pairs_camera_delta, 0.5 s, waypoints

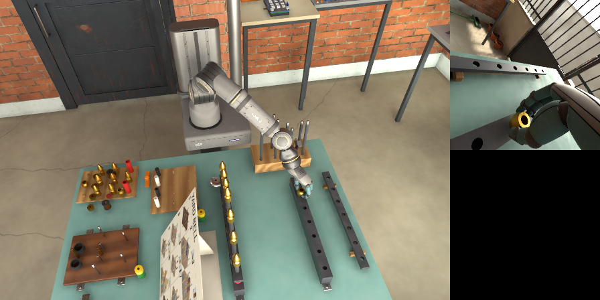R 273 146 1216, 4 69 72, 60 56 -57, 20, tips 13 23 104, 20 55 105, 5 57 105. Base. Camera 1070, -5 -68 -73

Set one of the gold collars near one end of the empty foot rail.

position x=+0 y=+5 z=+3 rotation rx=+2.3 ry=+1.7 rz=-1.8 grip=-15 thumb thumb_x=+1 thumb_y=+10 thumb_z=-2 index index_x=-1 index_y=-3 index_z=-1 middle middle_x=+0 middle_y=-5 middle_z=-2 | base forward=+0 left=+0 turn_left=+0.0
